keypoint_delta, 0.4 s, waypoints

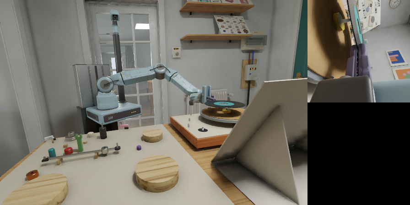R 315 154 755, 16 0 -99, 0 -100 0, 1. Base. Camera 287, -1 19 98, 100 5 0

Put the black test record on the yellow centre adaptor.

R525500509511495501511504502 B500500500
